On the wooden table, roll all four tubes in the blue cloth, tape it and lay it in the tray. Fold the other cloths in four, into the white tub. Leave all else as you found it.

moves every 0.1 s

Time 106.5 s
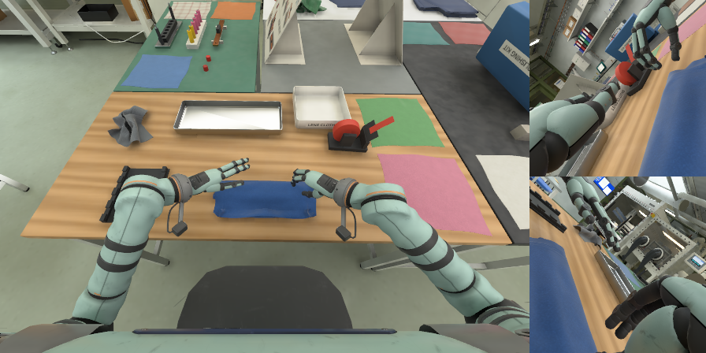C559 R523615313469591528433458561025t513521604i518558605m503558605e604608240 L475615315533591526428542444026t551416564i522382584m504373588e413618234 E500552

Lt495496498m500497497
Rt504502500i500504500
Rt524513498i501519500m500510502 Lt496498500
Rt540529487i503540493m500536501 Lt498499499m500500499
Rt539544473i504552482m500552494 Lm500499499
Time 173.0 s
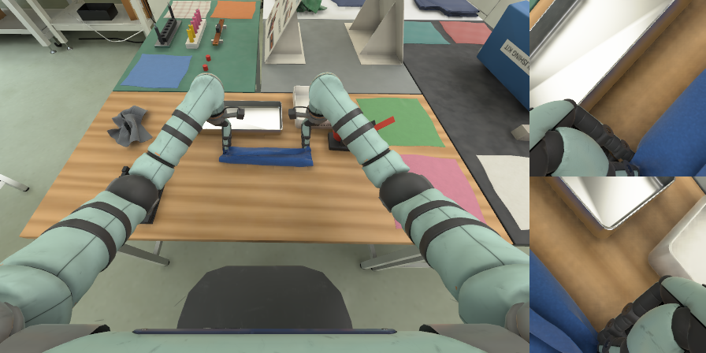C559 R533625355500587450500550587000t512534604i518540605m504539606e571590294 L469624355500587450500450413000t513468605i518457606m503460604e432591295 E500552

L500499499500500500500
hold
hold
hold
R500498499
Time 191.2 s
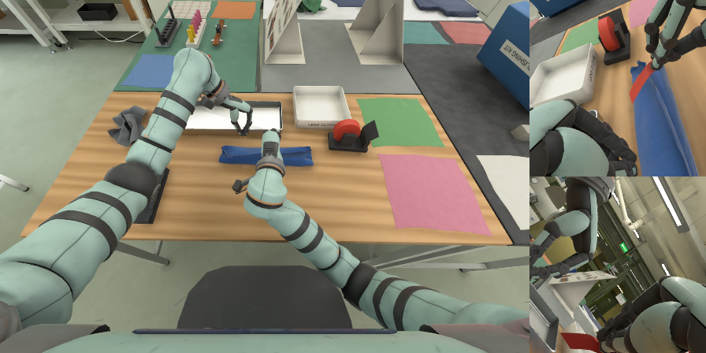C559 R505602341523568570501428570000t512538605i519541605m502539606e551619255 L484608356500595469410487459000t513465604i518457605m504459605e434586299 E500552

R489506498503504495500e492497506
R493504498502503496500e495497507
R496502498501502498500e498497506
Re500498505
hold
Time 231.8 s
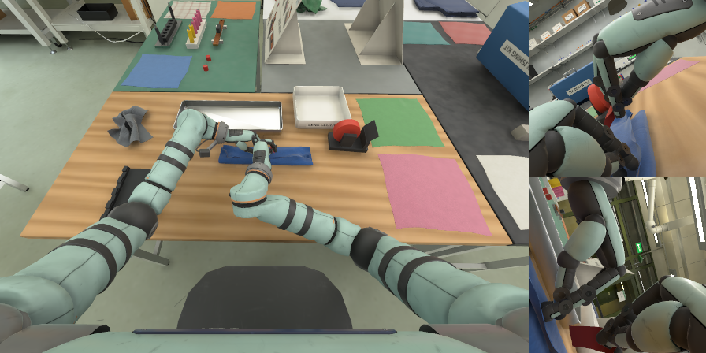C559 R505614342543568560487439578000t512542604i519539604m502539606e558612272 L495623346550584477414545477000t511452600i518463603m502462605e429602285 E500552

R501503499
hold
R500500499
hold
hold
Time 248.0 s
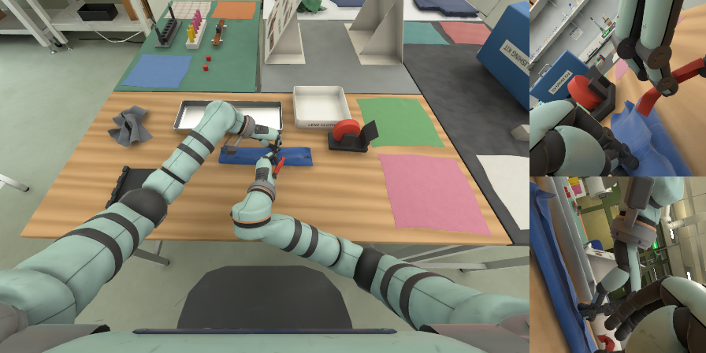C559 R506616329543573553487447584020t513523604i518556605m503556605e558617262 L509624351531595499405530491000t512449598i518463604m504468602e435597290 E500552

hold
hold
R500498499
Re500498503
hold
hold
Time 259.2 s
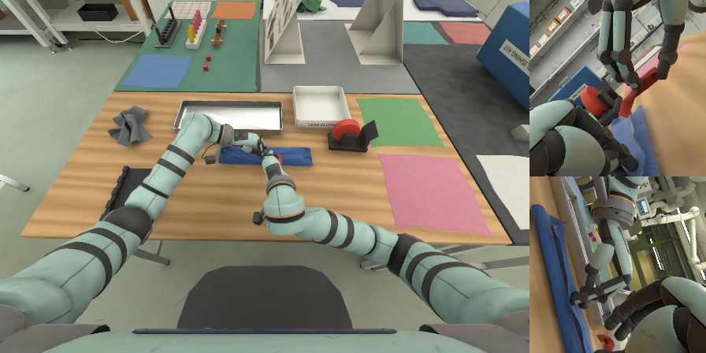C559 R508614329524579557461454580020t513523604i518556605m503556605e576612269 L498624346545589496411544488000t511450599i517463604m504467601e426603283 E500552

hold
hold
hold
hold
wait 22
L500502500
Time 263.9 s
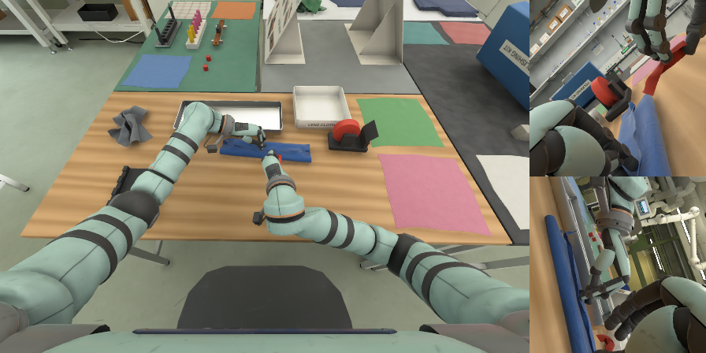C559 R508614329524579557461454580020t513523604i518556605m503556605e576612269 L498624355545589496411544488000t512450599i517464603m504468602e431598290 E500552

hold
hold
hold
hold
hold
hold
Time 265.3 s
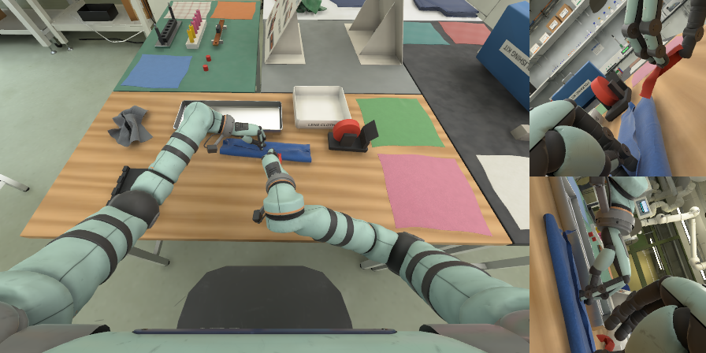C559 R508614331524579557461454580020t513523604i518556605m503556605e576611270 L498624355545589496411544488000t512450599i517464603m504468602e431598290 E500552

R500498509
R500498510e503493509
R501499510
R501499510
R500498510
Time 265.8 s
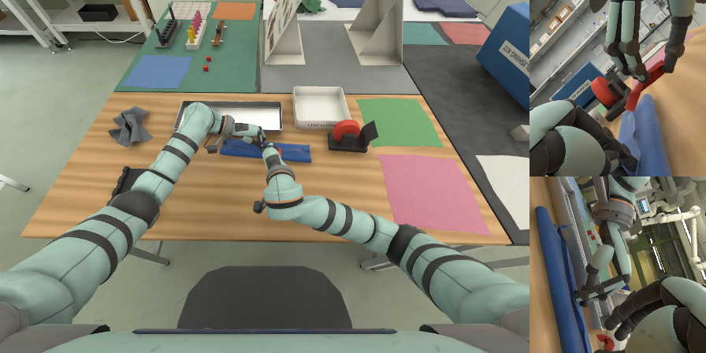C559 R508614337524579557461454580020t513523604i518556605m503556605e576609273 L498624355545589496411544488000t512450599i517464603m504468602e431598290 E500552

R500499510
R500499510
R500499510
R500500510
R500501509
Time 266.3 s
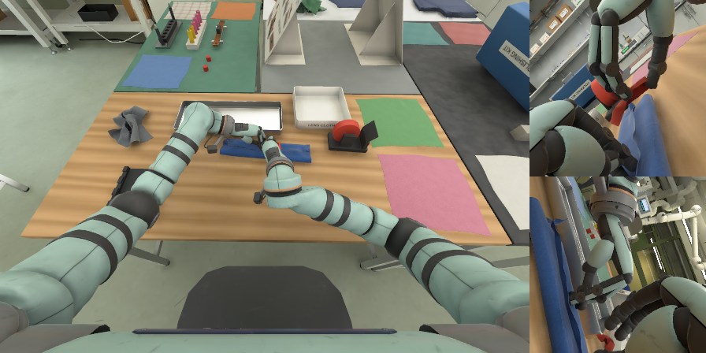C559 R508615342524579557461455580020t513523604i518556605m503556605e576607276 L498624355545589496411544488000t512450599i517464603m504468602e431598290 E500552

R499502509
R499502509
R499503507e501495507
R499504505
R500505503
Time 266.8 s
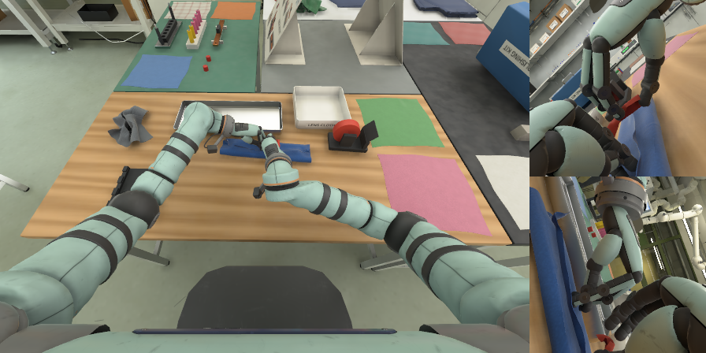C559 R507617347524579557461454580020t513523604i518556605m503556605e576605279 L498624355545589496411544488000t512450599i517464603m504468602e431598289 E500552

R500504501
R500502500
R500501499
hold
hold
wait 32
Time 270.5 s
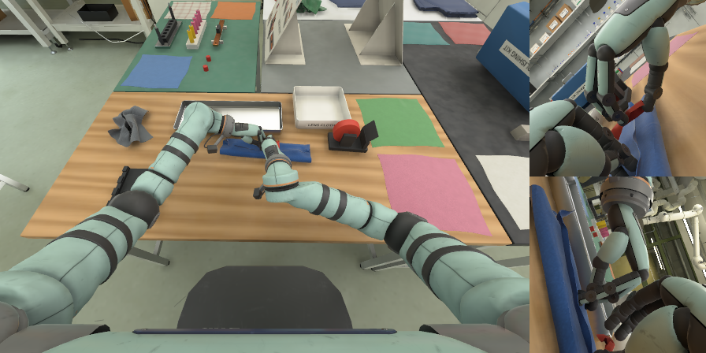C559 R507619347524579557461454580020t513523604i518556605m503556605e576605279 L498624355545589496411544488000t512450599i517464603m504468602e431598289 E500552

R500500499501500500500
R500501499
R501502499501500500500
R501503499
R500503499501500500500
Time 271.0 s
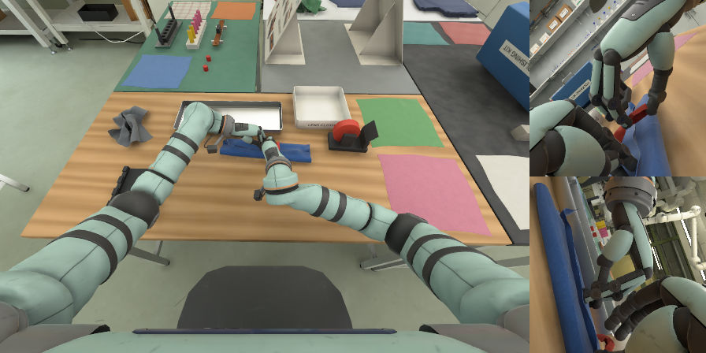C559 R507620347524578558461453579020t513523604i518556605m503556605e576605278 L498624355545589496411544488000t512450599i517464603m504468602e431598290 E500552

R500503498
R500503498501500500500
R500502499501500500500
R500501499501500500500
hold
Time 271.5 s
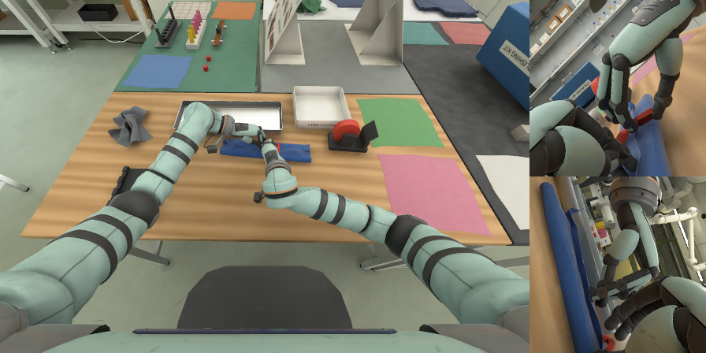C559 R507622346524577559461452578020t513523604i518556605m503556605e576606278 L498624355545589496411544488000t512450599i517464603m504468602e431598289 E500552

R500500499
hold
hold
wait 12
L500498499
L500497500
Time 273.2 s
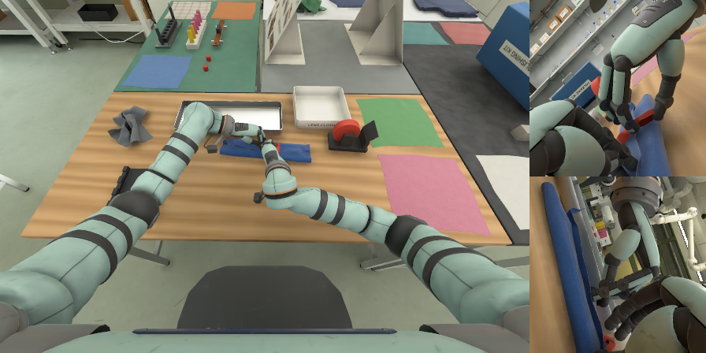C559 R507622346524577559461452578020t513523604i518556605m503556605e576606277 L497624355545589496411544488000t512450599i517464603m504468602e431598289 E500552

L501494501
L501491501
L504491502500503502500
L507492504499505504500
L509493505499507505500
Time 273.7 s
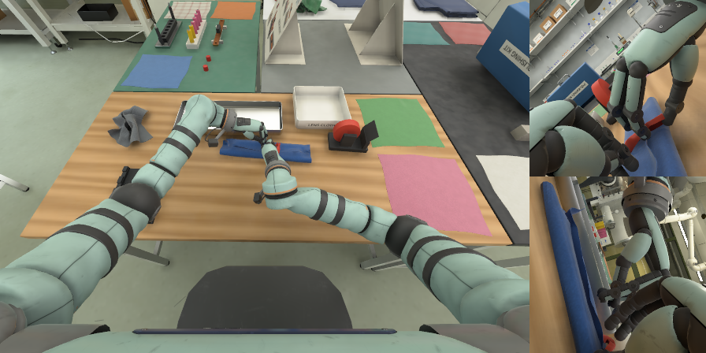C559 R507622346524577559461452578020t513523604i518556605m503556605e576606277 L499621357542591493409541492000t512450599i517464603m504468602e433594293 E500552

L510494504499507506500t501513506i501494501m499490503
L511496503500505505500
L512497501500504503500t500510505i501497499m498491502
L511497499500502502500t500510504i501497500m498491503
L511498498t500509504i501498499m498492503
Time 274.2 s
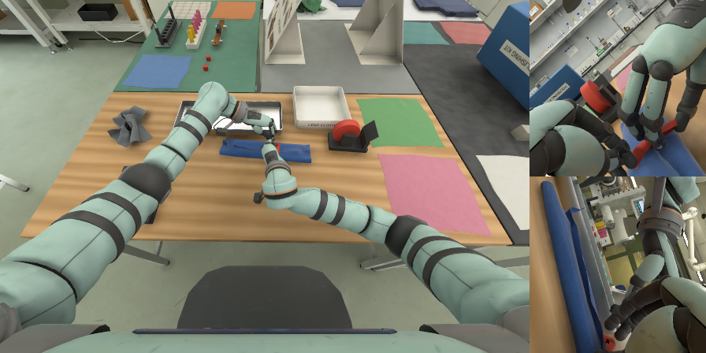C559 R507622346524577559461452578020t513523604i518556605m503556605e576606277 L505620358534593489406534500000t511451600i518462602m504465601e440586299 E500552

L511498498i501498500
L511498498t500509504
L510499498t499509503i502498501
L508500498t499510504i502497502
L505502498
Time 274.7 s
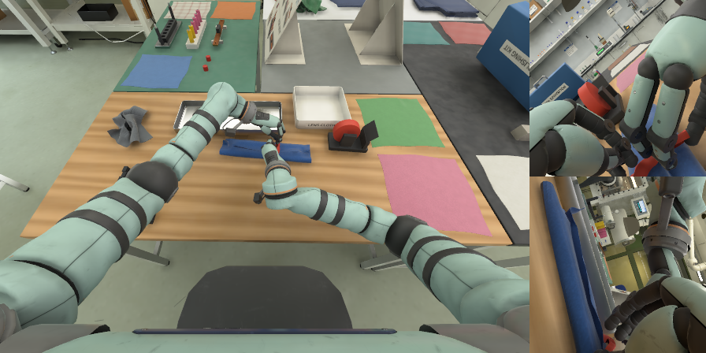C559 R507622346524577559461452578020t513523604i518556605m503556605e576606277 L511620358534593489406534500000t512451601i519462601m503463601e444586299 E500552

L502503497t498511504
L500502497m499495502
Lt498507502i500501500m500500502
L500499498t500498499i499506499m500503501
Lt501489493i498511496m501506499
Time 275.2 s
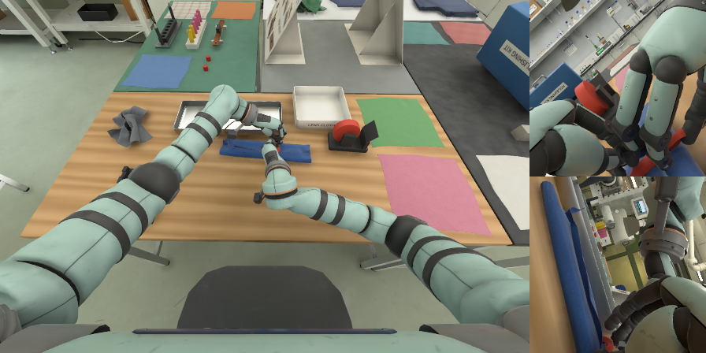C559 R507622346524577559461452578020t513523604i518556605m503556605e576606277 L511621357534593489406534500000t512453602i520463602m503463602e444586299 E500552

Lt502485490i497512495m501506498
Lt503486491i498512494m501506498
Li500513493
hold
hold
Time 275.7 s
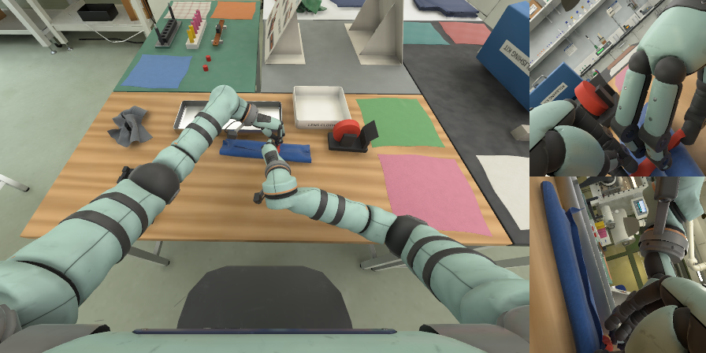C559 R507622346524577559461452578020t513523604i518556605m503556605e576606277 L511622357534593489406534500000t510451600i517465602m504468601e444586299 E500552

Lt505486492i499512494
hold
hold
hold
hold
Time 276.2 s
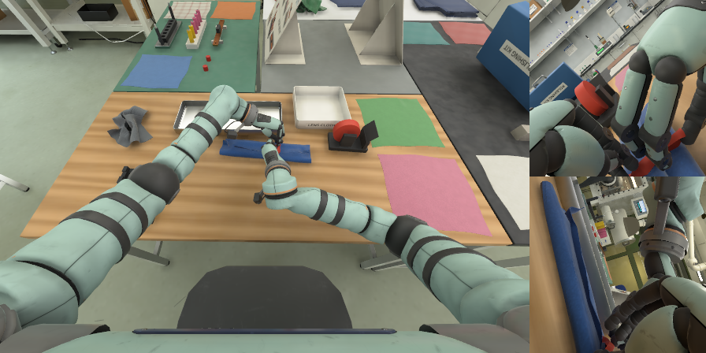C559 R507622346524577559461452578020t513523604i518556605m503556605e576606277 L511621357534593489406534500000t511451600i517463604m504468602e444586299 E500552

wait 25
L499499499
L499500499
L500501498
L500502498
L500503498
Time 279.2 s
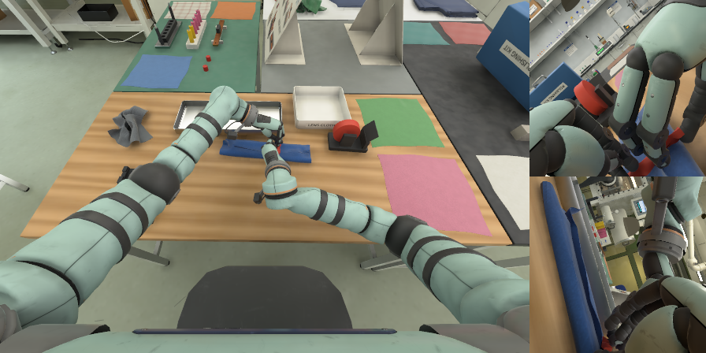C559 R507622346524577559461452578020t513523604i518556605m503556605e576606277 L511622358534593489406534500000t511451600i517464603m504468602e444586299 E500552

L500505498
L500506498
L500504498
L500505497
L500506498
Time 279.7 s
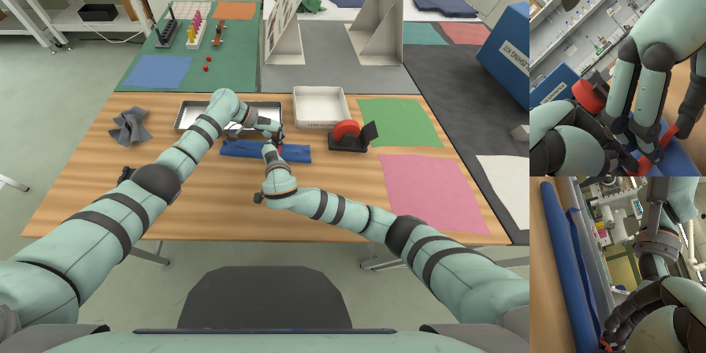C559 R507622346524577559461452578020t513523604i518556605m503556605e576606278 L511624357534593489406535500000t511451600i517464603m504468601e445587299 E500552

hold
L499506498
hold
hold
hold
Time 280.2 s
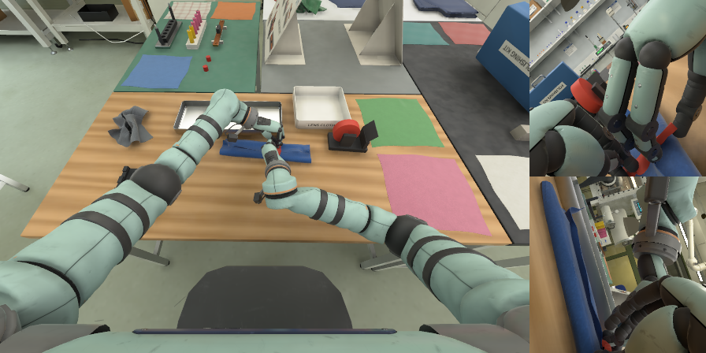C559 R507622346524577559461452578020t513523604i518556605m503556605e576606278 L511624358534593489406534500000t511451600i517465603m504468601e445587299 E500552

hold
hold
hold
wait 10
R499499499
hold
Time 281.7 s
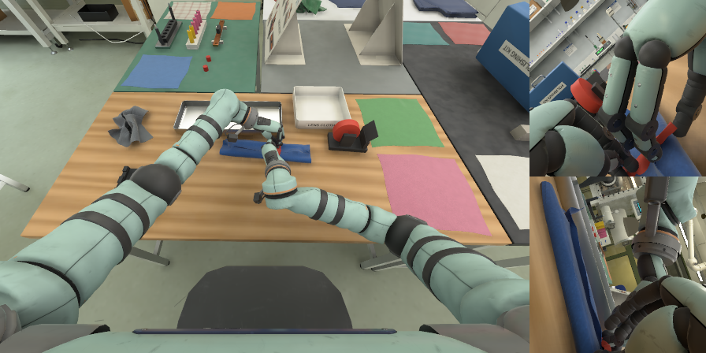C559 R507622346524577559461452578020t513523604i518556605m503556605e576606278 L511624358534593489406534500000t511451600i517465603m504468601e445587299 E500552

R499499498
R498499498
R498500498
R498500498
R498499498
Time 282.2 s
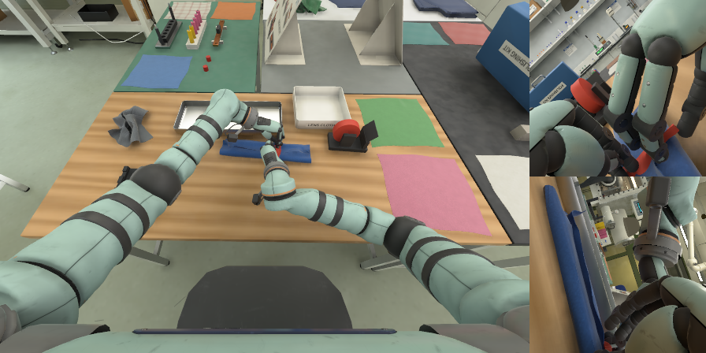C559 R506623345524577559461452578020t513523604i518556605m503556605e575607277 L511624358534593489406534500000t511451600i517465603m504468601e445587299 E500552

R498499498
R498499498
hold
hold
R500499499
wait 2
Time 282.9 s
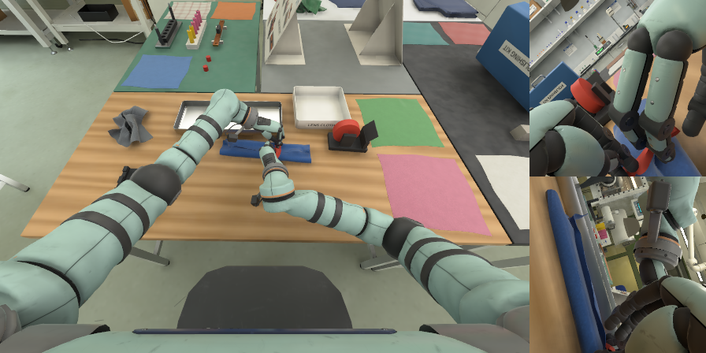C559 R506623345524577559461452578020t513523604i518556605m503556605e575607277 L511624358534593489406534500000t511451600i517465603m504468601e445587299 E500552

hold
hold
hold
R499499501
hold
R500499500
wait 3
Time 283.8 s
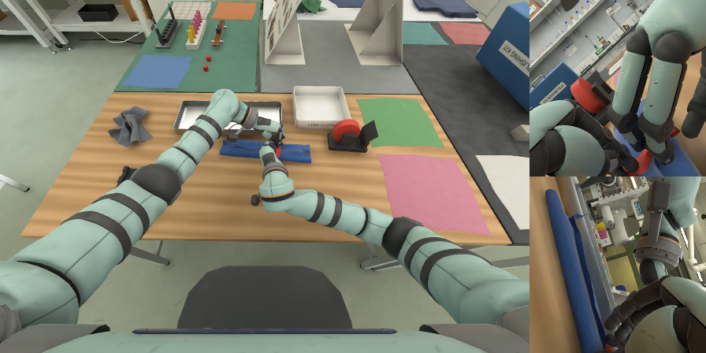C559 R506623345524577559461452578020t513523604i518556605m503556605e575607277 L511624358534593489406534500000t511451600i517465603m504468601e445587299 E500552

hold
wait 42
R500499498t500501500m500499500
R500498496t500504500i500496500m500496500
R500497493
R501496490500500501500t500504500i500496500m500496500
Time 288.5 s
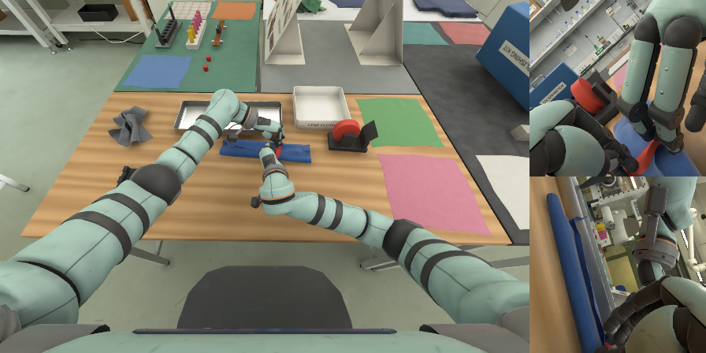C559 R505622343524577559461452578014t513526604i518552605m503552605e575608276 L511624358534593489406534500000t511451600i517465603m504468601e445587299 E500552

R502495489499500504500t500501500i499500500m501500500e504502496
R504495490497501507500t500505498i500497499m500499499e506502495
R505496491494502510500t500501500i500499500m500498500
R507496492494502511500t500503500i500498500m500499500
R507496492494502512500t501508498i500495499m500497500
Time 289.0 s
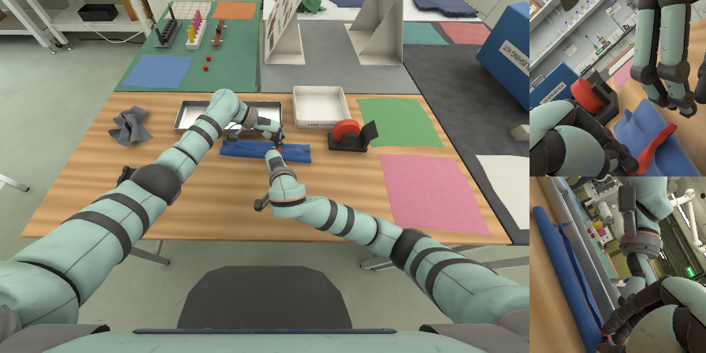C559 R508620337512584552471452583008t513530604i518550605m504550605e578610271 L511624358534593489406534500000t511451600i517465603m504468601e445587299 E500552

R507496493493502512500t502516494i499490496m500495498
R507496494494502512500t500499500i500501500m500500501
R506497494495502511500t500501500i500499500m500499500
R505497495496501508500t499493503i500504502m500502501e507500495
R503497496497501506500t500501500i500499500m500499499e506499497
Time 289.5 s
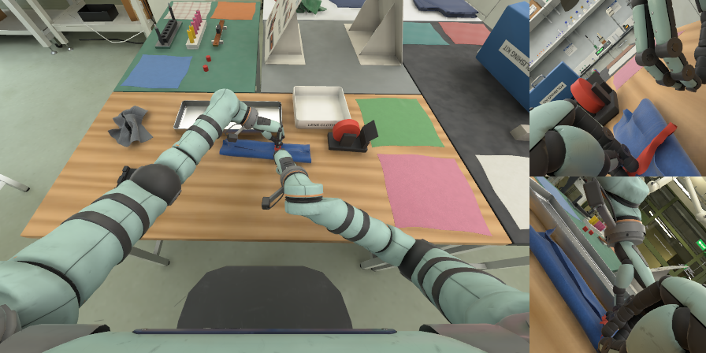C559 R511619334496590544482456588002t513533603i517548605m504549605e582611266 L511624358534593489406534500000t511451600i517465603m504468601e445587299 E500552

R502498497498501504500t499495502i500502501m500501501
R501499498498500503500
R501499499
hold
Rt500499500
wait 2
